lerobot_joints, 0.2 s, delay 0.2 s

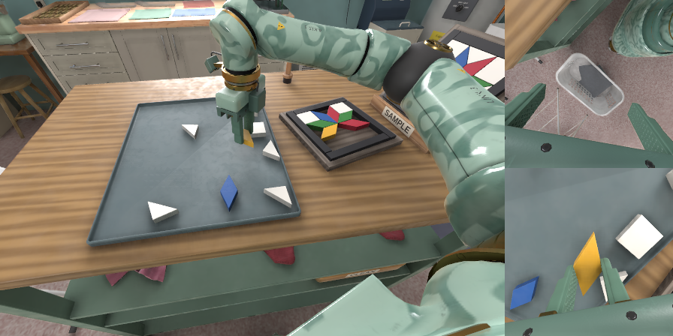R joints 99 41 -80 99 -133 124 -17, 515 -203 997, 1 -1 -100, 52 -85 2, 32. L joints 155 81 -115 139 164 -129 -149, 300 318 1081, 1 0 -100, -97 -26 -1, 110. Torso joints 277. Base. Head -28 48. Camera 161 -37 1310, 59 -32 -74, -47 -88 0
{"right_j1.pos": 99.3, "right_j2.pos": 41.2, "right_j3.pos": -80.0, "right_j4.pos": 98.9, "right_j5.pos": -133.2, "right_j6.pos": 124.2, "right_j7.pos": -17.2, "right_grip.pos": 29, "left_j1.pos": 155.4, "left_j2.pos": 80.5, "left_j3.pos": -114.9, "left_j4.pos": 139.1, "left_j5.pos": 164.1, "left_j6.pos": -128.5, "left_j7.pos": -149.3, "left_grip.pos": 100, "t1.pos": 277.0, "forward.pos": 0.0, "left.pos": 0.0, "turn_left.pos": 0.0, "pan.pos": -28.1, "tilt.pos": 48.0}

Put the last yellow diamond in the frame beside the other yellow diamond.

{"right_j1.pos": 99.2, "right_j2.pos": 57.2, "right_j3.pos": -78.5, "right_j4.pos": 106.1, "right_j5.pos": -132.0, "right_j6.pos": 125.6, "right_j7.pos": -13.3, "right_grip.pos": 20, "left_j1.pos": 155.4, "left_j2.pos": 80.6, "left_j3.pos": -114.9, "left_j4.pos": 139.2, "left_j5.pos": 164.2, "left_j6.pos": -128.5, "left_j7.pos": -149.3, "left_grip.pos": 100, "t1.pos": 277.0, "forward.pos": 0.0, "left.pos": 0.0, "turn_left.pos": 0.0, "pan.pos": -28.1, "tilt.pos": 48.0}
